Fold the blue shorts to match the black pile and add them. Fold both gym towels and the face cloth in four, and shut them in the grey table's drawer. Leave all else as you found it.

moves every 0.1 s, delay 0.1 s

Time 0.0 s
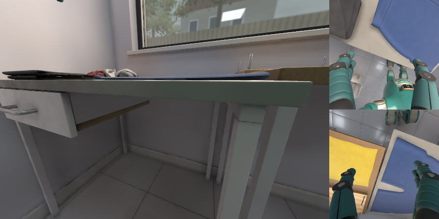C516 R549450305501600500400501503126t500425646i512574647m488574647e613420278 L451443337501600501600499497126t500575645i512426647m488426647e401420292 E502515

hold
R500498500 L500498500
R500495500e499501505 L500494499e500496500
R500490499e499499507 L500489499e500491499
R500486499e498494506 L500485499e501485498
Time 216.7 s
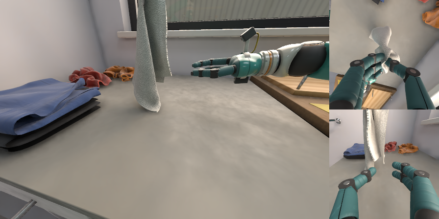C531 R523513336405516528528500596036t500473646i512526647m488526646e610498252 L495468338503600508486492599000t500509645i512493646m488493645e424430312 E514532

R500500500
R500500500500500501500
L500500500
hold
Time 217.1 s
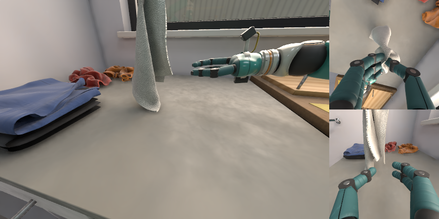C531 R523513336405515528528500596036t500473646i512526647m488526646e610498252 L495468338503600508486492599000t500509645i512493646m488493645e424430312 E514532

hold
hold
hold
hold
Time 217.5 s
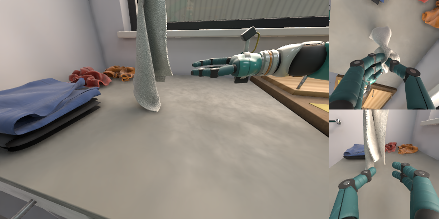C531 R523513336405515528528500596036t500473646i512526647m488526646e609498252 L495468338503600508486492599000t500509645i512493646m488493645e424430312 E514532

hold
hold
hold
hold
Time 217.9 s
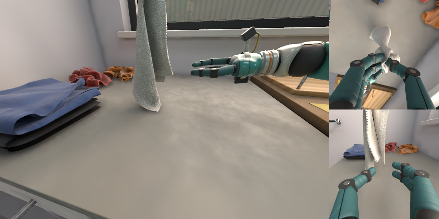C531 R523513336405515528528500596036t500473646i512526647m488526646e609498252 L495468338503600508486492599000t500509645i512493646m488493645e424430312 E514532

hold
hold
hold
hold
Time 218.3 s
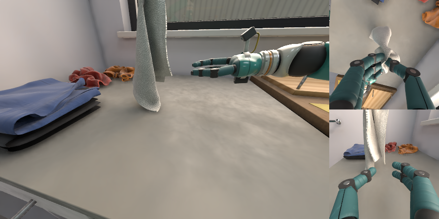C531 R523513336405515528528500596036t500473646i512526647m488526646e609498252 L495468338503600508486492599000t500509645i512493646m488493645e424430312 E514532

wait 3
R498499498500501500500t500503500i500497500m500497500
R496498495500503500500t500507498i500495499m500496499
R494498493500505500500t500502500i500497500m500497500
R493497491500506500500t500508498i500494498m500495499
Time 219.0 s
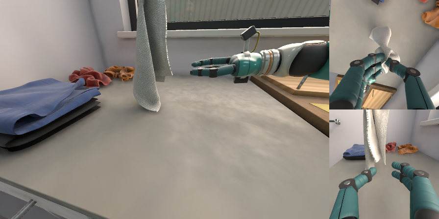C531 R522513335406515529530500595031t500476645i512524647m488524646e610498251 L495468338503600508486492599000t500509645i512493646m488493645e424430312 E514532

R490496489500507500500t500498501i500501500m500500501
R487495488501508501500
R486495489501509501500i500502501
R485495491500509501500
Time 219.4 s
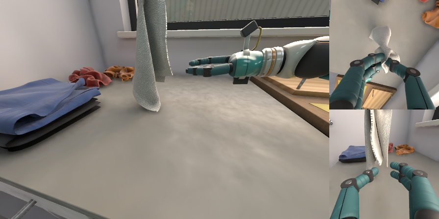C531 R518511331409515539540500592027t500478645i512522646m488522646e614497247 L495468338503600508486492599000t500509645i512493646m488493645e424430312 E514532

R483495494500507501500
R482498497500505501500
R482499500
R483500503
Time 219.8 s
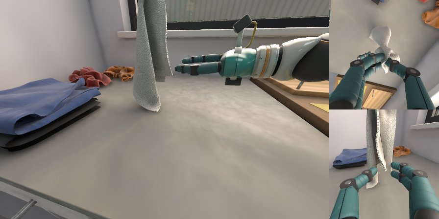C531 R511509329414513549550501587030t500476646i512523647m488523647e615493248 L495468338503600508486492599000t500509645i512493646m488493645e424430312 E514532

R483501506
R484502508
R486503508
R489502507
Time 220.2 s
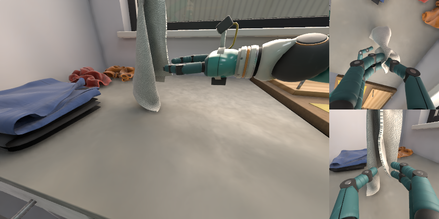C531 R504510331414513549550501587030t500476646i512523647m488523647e611492254 L495468338503600508486492599000t500509645i512493646m488493645e424430312 E514532

R493502506
R495501504
R497501502
hold
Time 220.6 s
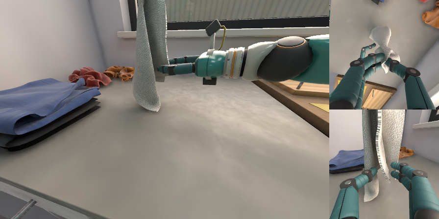C531 R500511333414513549550501587030t500476646i512523647m488523647e608492258 L495468338503600508486492599000t500509645i512493646m488493645e424430312 E514532

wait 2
Rt500505500i500495500m500495500
hold
Rt500505500i500495500m500494500
Rt500505500i500495500m500494500
